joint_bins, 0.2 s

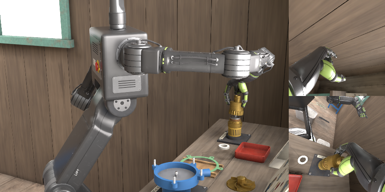R joints 88 33 -95 78 126 -75 -81, 479 -100 159, 1 1 -100, -47 88 0, 48, tips 15 15 124, 25 76 125, 6 79 126, -10 43 56, -22 42 51. L joints -27 14 70 124 96 -56 57, 299 481 265, 81 -58 11, -59 -77 25, 50, tips 15 0 125, 15 -87 125, 6 -44 75, -10 -40 66, -21 -39 60. Torso joints 434. Base. Camera -317 -1534 641, 26 93 -27, 96 -28 -2

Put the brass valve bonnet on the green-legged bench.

133 140 130 149 127 129 141 87 128 127 129 129 130 129 128 128 128 128 128 128 128 128 128 128 128 127 129 127 129 129 96 128 122 128 128 137 128 128 128 128 128 128 128 128 128 128 128 128 128 128
